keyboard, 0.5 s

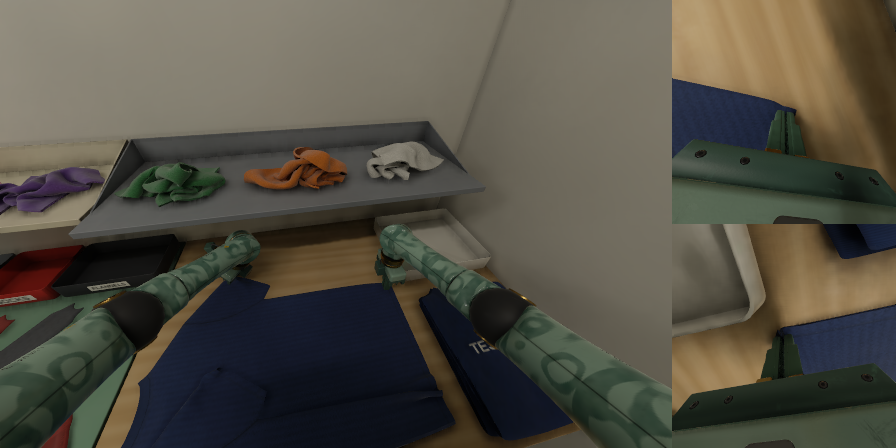R 165 626 435, 1 100 0, 20 0 -98, 4. L -350 622 467, -46 87 19, 37 0 93, 2. Base. Head 0 40. Camera 640, 0 64 77, 100 0 0

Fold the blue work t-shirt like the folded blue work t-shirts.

R> d1 r6 s4 i1 L> d2 r10 s11 i4 q2 l1 x2
